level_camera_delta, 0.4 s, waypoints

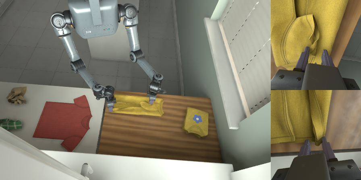R -136 1285 634, -1 99 -14, 19 -14 -97, 34. L 196 1280 711, 0 100 -1, 9 1 100, 36. Base. Camera 2093, 4 84 53, 100 -5 0

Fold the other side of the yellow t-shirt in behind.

R495501557500445508500 L503501554501500501500 B500500500
